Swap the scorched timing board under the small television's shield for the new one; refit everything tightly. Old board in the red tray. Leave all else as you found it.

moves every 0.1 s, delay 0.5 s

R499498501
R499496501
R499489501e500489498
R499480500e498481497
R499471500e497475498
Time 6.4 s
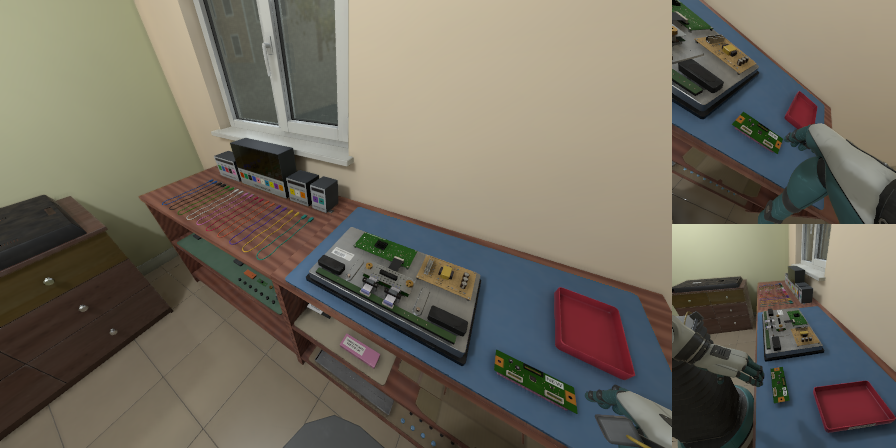C538 R601623267500600500559500581096t515488623i521606624m504606625r487607622l472604602e599602174 E535535

R498469500e498474499
R498471501e498475499
R498473501e498475499
R499476501e497477498
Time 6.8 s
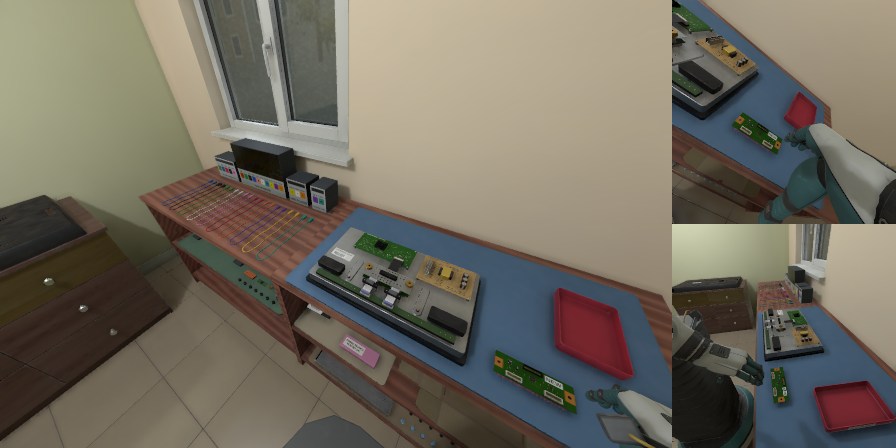C538 R601622268500600500559500581096t515488623i521606624m504606625r487607622l472604602e600603175 E535535

R499477501e497477498
R499480501e496478496
R499487501e495482495
hold
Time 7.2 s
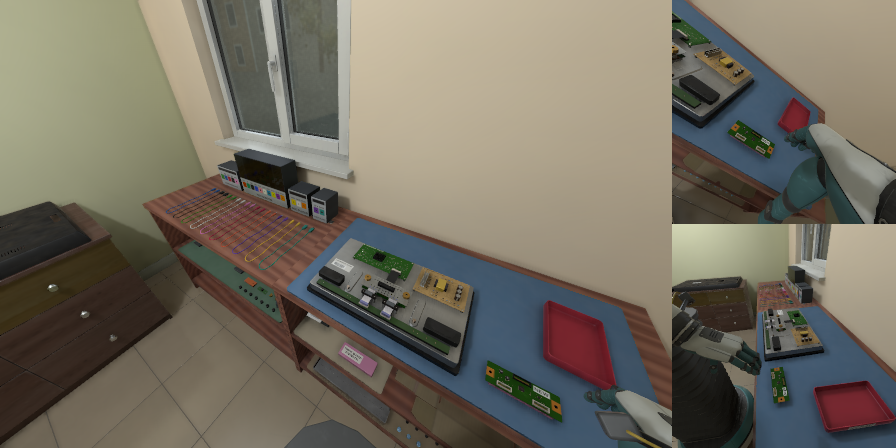C536 R603622270500600501559500581096t515488623i521606624m504606625r487607622l472604602e601605178 E535535

hold
hold
hold
hold
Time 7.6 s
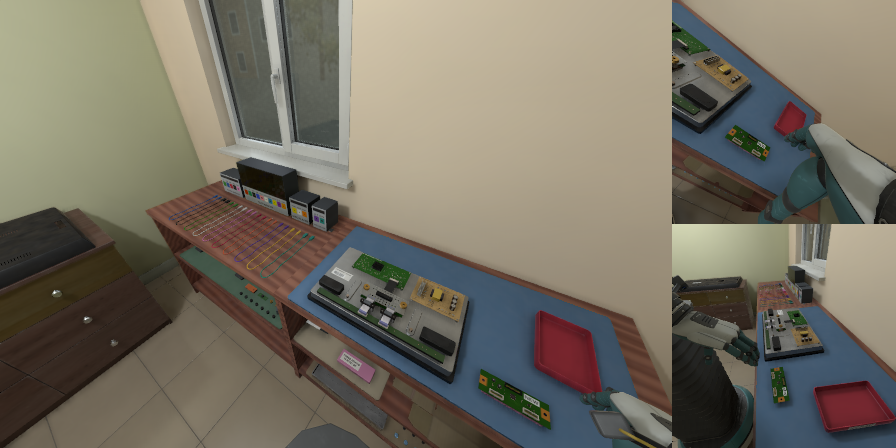C536 R604623272500600500559500581096t515488623i521606624m504606625r487607622l472604602e600607180 E535535

hold
B500504501
B501512504
B502522508
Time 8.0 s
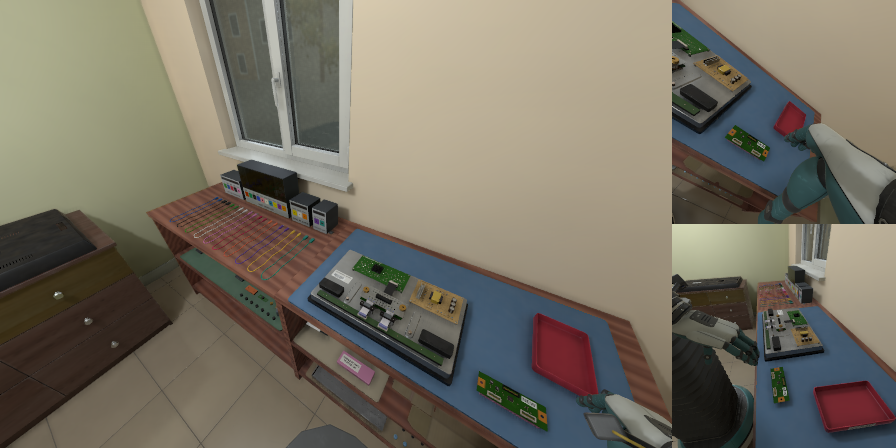C536 R604625272500600500559500581096t515488623i521606624m504606625r487607622l472604602e599607179 E535535

B504531512
B504540515
B505549518
B505555520
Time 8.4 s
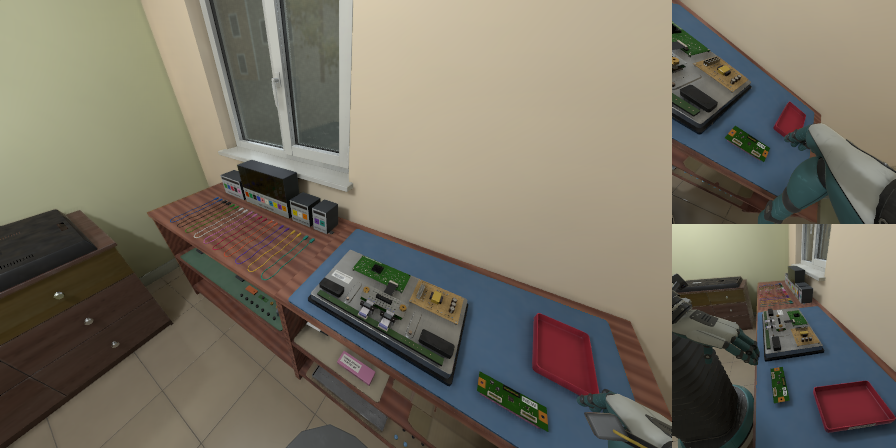C536 R604625272500600500559500581096t515488623i521606624m504606625r487607622l472604602e599607180 E535535

B506561522
B506565524
B506569526
B506571527
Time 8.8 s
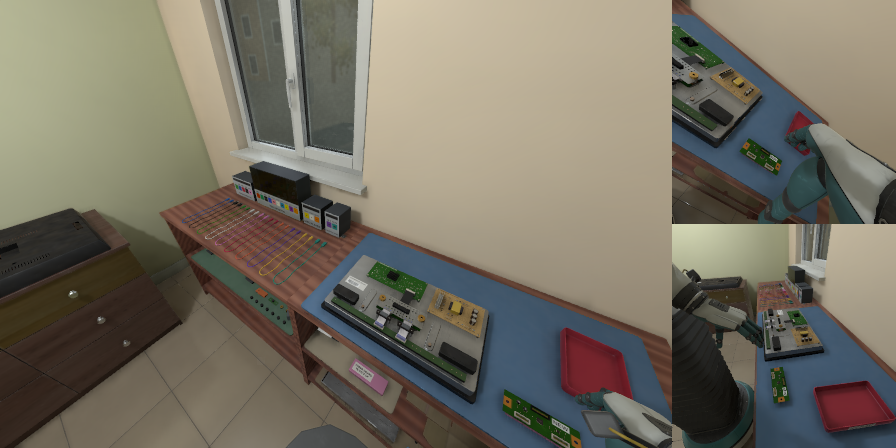C536 R603625273500600500559500581096t515488623i521606624m504606625r487607622l472604602e599608179 E535535

B506574527
B506573526
B506572526
B506568525
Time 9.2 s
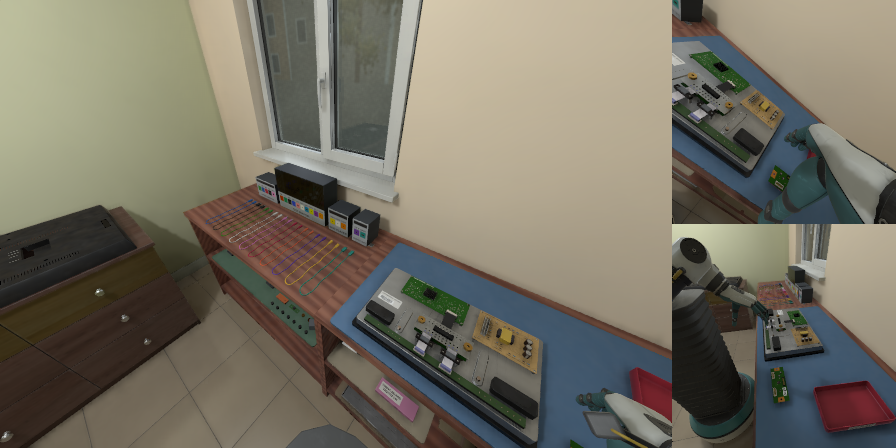C536 R604625272500600500559500581096t515488623i521606624m504606625r487607622l472604602e601608177 E535535

B506564524
B506559522
B505553520
B504546517
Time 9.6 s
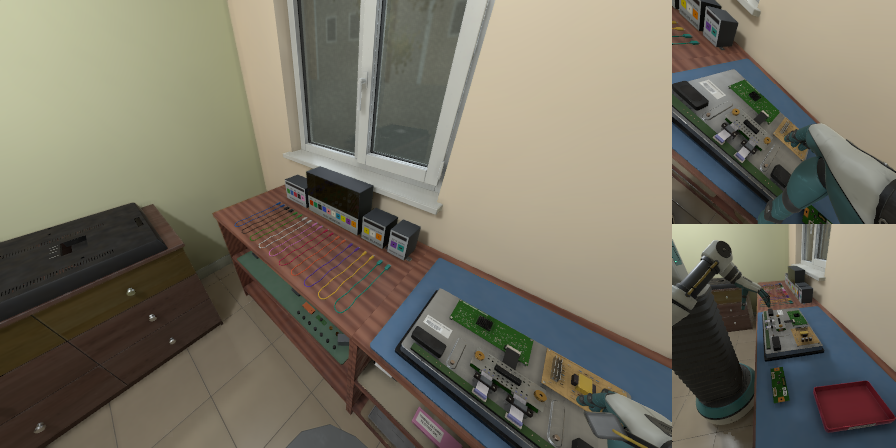C536 R604625272500600500559500581096t515488623i521606624m504606625r487607622l472604602e601607176 E535535

B503538514
B503529510
B502519507
B501509504
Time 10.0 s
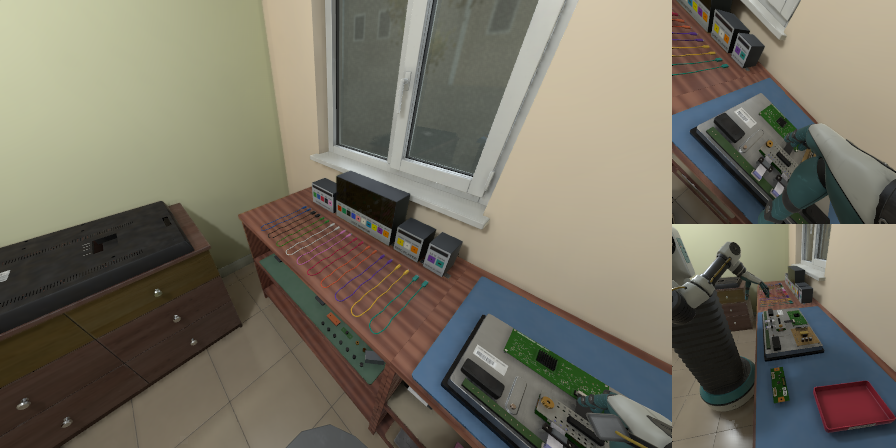C536 R605625271500600500559500581096t515488623i521606624m504606625r487607622l472604602e602606176 E535535

hold
hold
hold
hold
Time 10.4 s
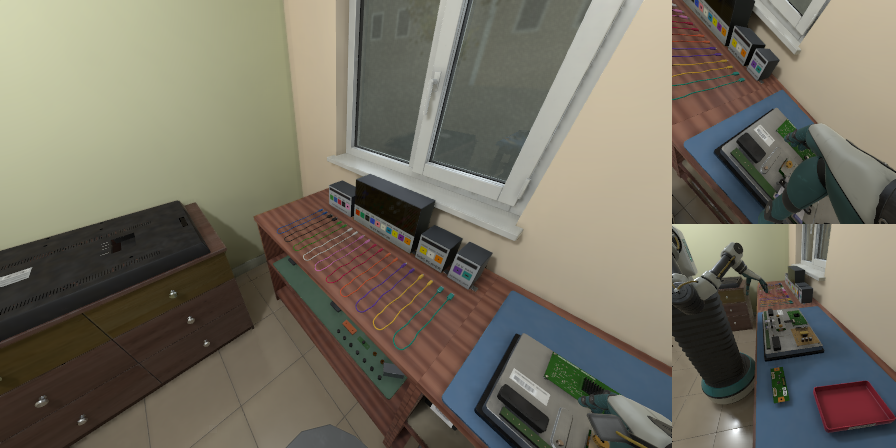C536 R605625271500600500559500581096t515488623i521606624m504606625r487607622l472604602e602606177 E535535

hold
hold
hold
hold
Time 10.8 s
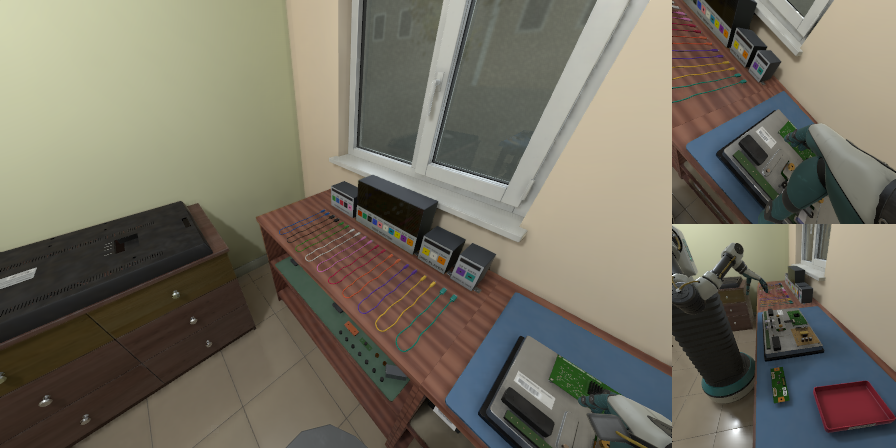C536 R605625272500600500559500581096t515488623i521606624m504606625r487607622l472604602e599606179 E535535

hold
R499498501 E491501
E469504
E438508
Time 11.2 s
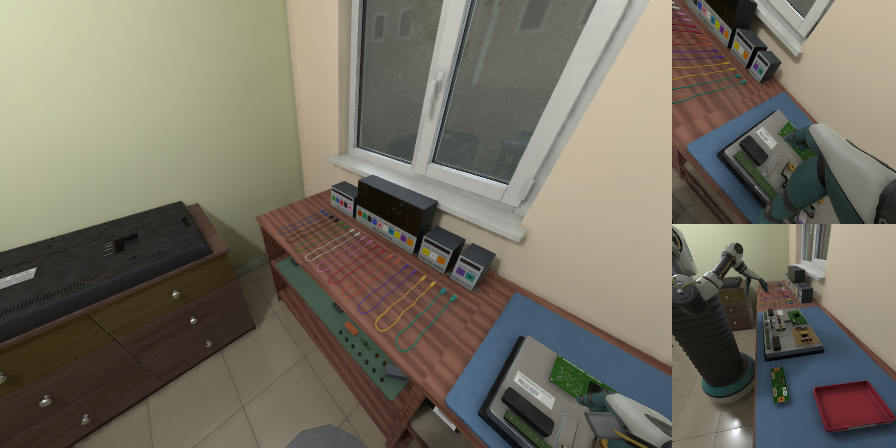C536 R604625272500600500559500581096t515488623i521606624m504606625r487607622l472604602e599607179 E535535

E405513
E376516
E354519
E341521
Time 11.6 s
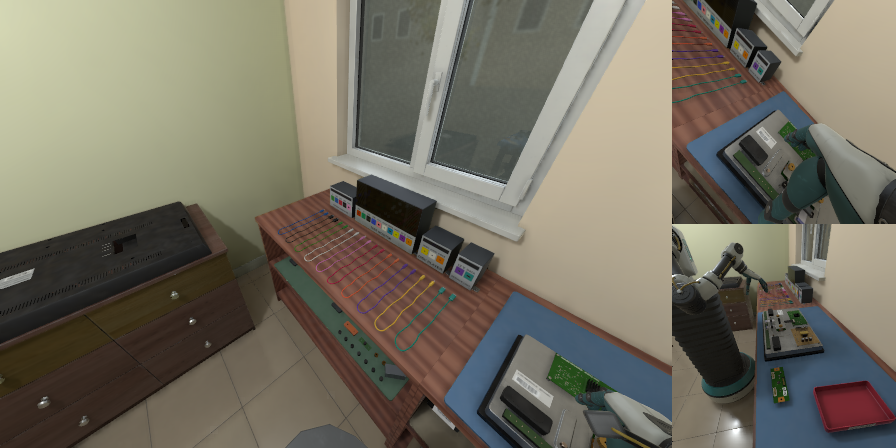C536 R604625274500600500557500582096t515488623i521606624m504606625r487607622l472604602e600607181 E534535

E338522
E346521
E362518
E388515
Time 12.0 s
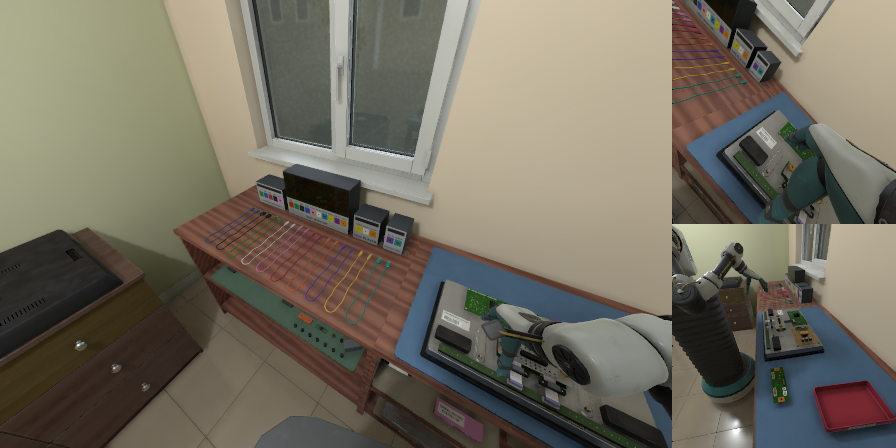C539 R578623310500600500522500598096t515488623i521606624m504606625r487607622l472604602e610606223 E512538

E421510
hold
R499499499
hold
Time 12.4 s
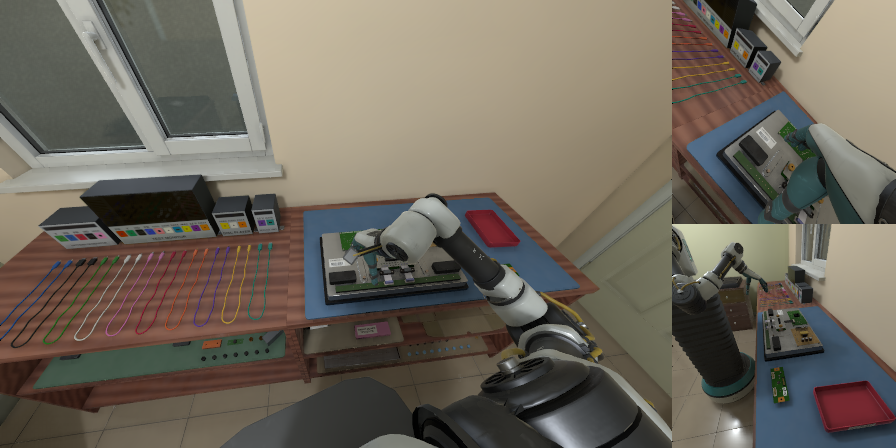C544 R511621342500600500457500590096t515488623i521606624m504606625r487607622l472604602e589604293 E474543

hold
hold
hold
hold
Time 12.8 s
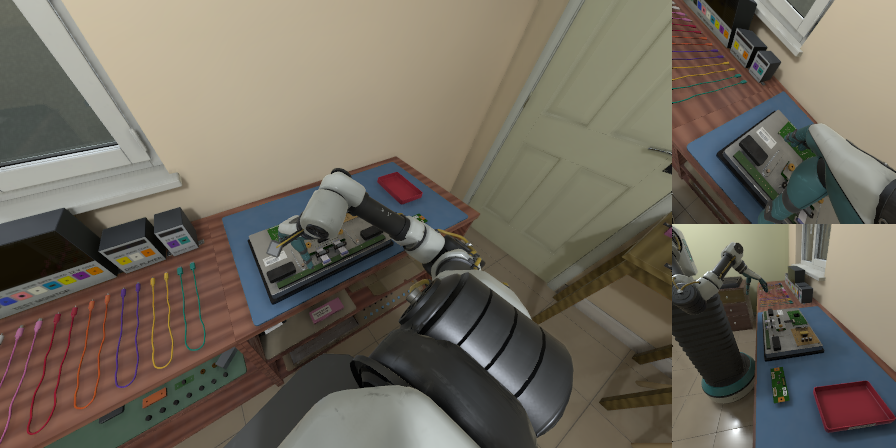C546 R473620339500600500430500572096t515488623i521606624m504606625r487607622l472604602e563603319 E455546

hold
Ri501500500r500495501
Rm501500500r500472499l501485506
Ri502500500m502500500r501440477l505454502
Rr502441452l507436478
Rr504465447l506452454
Rr502491466l504479458
Rl501499476
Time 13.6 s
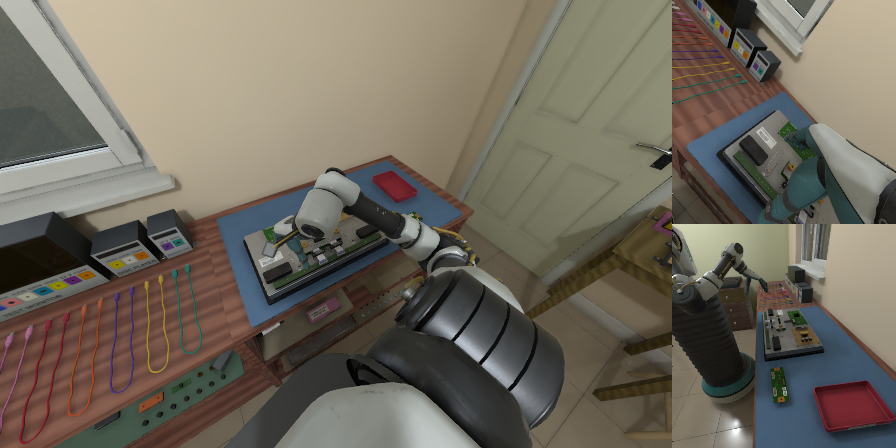C546 R472620339500600500429500571096t515488623i521606624m504606625r487606622l472604602e562603320 E454546

Rr500500497
hold
R498499498499500501500l501500499
R496499496498501502500
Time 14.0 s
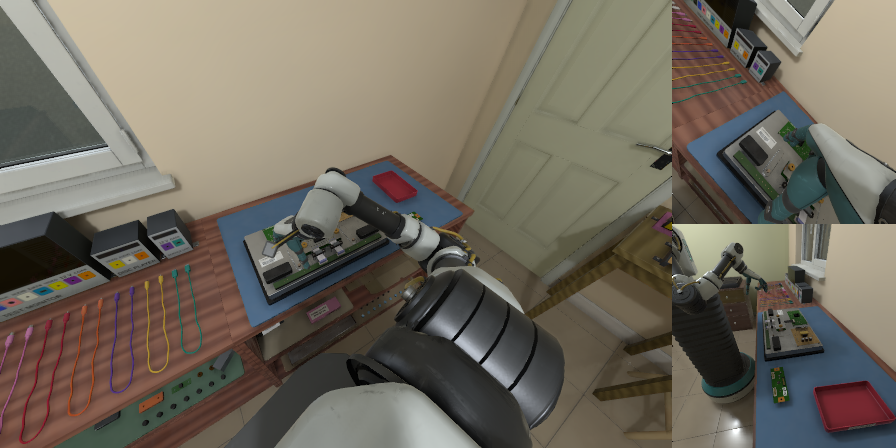C546 R472620339500600500429500571096t515488623i523606624m506606625r490540579l478540584e562603320 E454546

R494499494496502503500
R492499491494502505500
R490500489492503507500
R488500486489504508500
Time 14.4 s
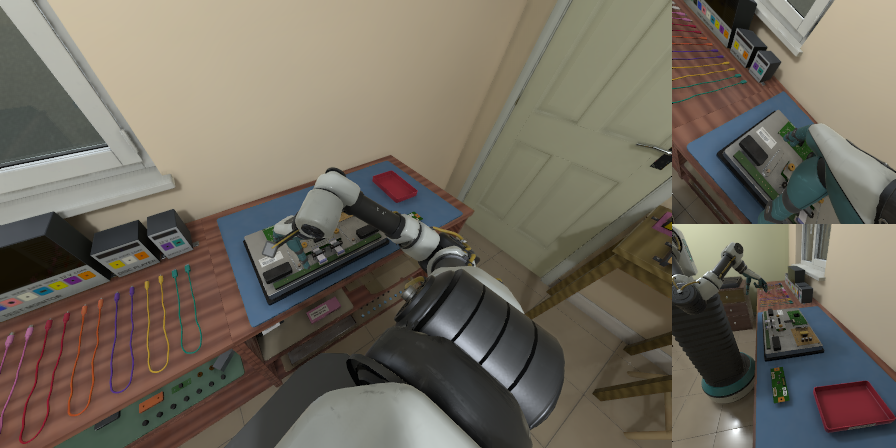C546 R472620339500600500429500571096t515488623i523606624m506606625r490540567l478539561e562603320 E454546

R486498484487505510500
R484497482484506511500
R483496481482507512500
R482494479479509513500
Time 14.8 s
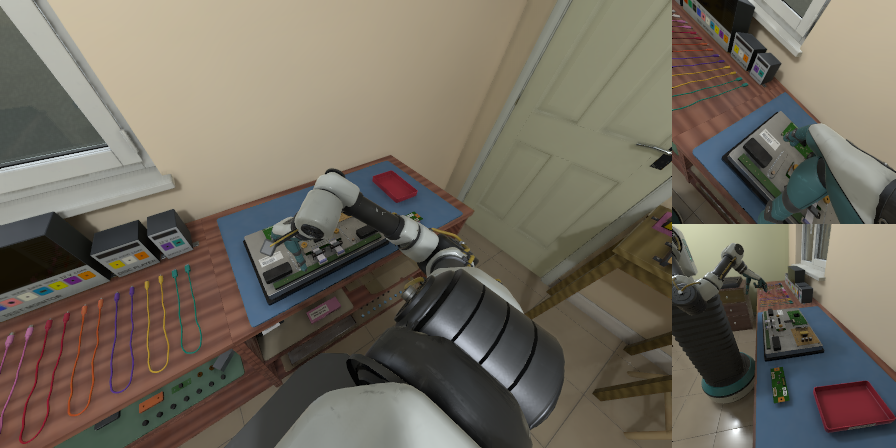C546 R470620337495600495431500572096t515488623i523606624m506606625r490540566l479539560e562604319 E454546

R481491478476510514500
R480488477473511515500
R479486478470512515500
R479483479467513516500
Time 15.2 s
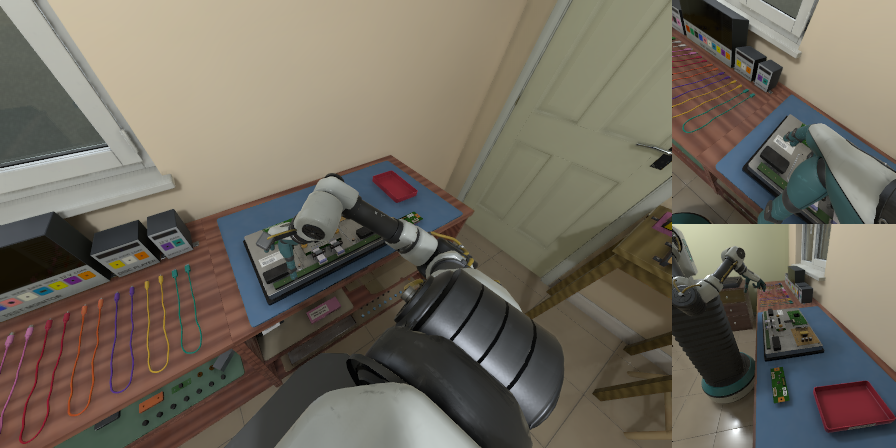C546 R465620331482596480435504576096t515488623i523606624m506606625r490540566l479539560e562606318 E454546

R480479481465514515500
R481476485462515515500
R482473489459515515500
R484472494455516514500
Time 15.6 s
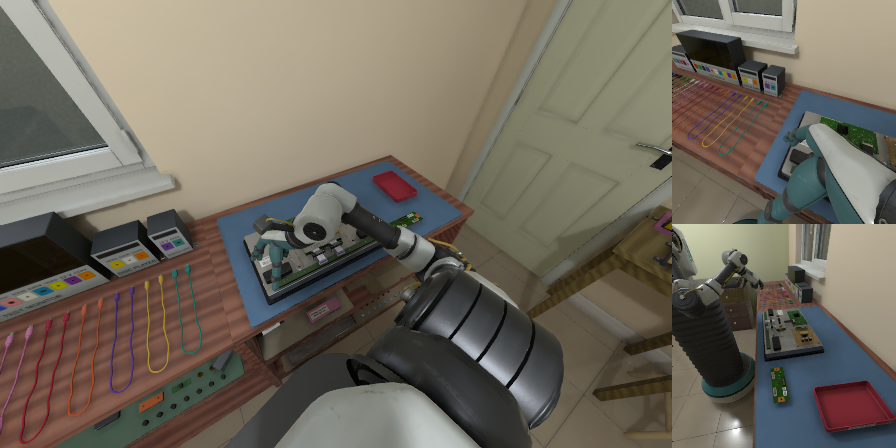C546 R457617322462581456443517580096t515488623i523606624m506606625r490540566l479539560e561609315 E454546

R486471499453516513500
R488470505449516513500
R491471513446516513500
R494472521444516513500
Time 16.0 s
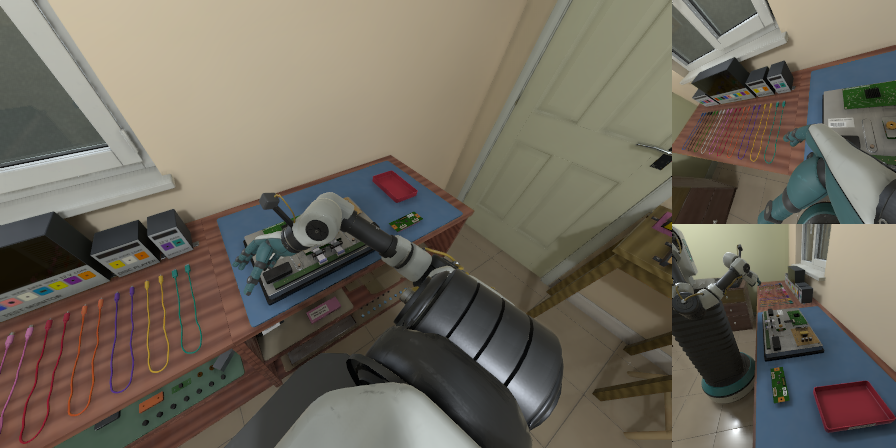C546 R449608314438545436452543576096t515488623i523606624m506606625r490540566l479539560e559613311 E454546

R497476528442515513500
R500480534440515513500
R504485541437514514500
R508491547436513516500
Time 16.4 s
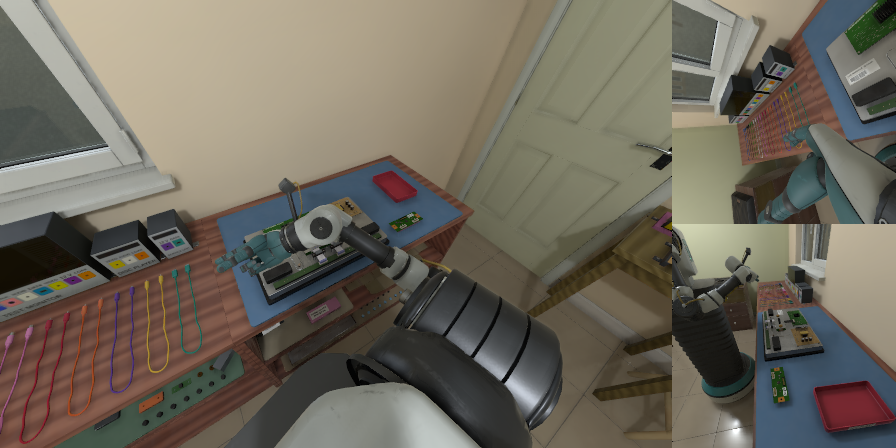C546 R443596314421491440454574549096t515488623i523606624m506606625r490540566l479539560e558617305 E454546

R512497554434513518500
R515504558433513520500
R519510561432514523500
R522516562434515525500
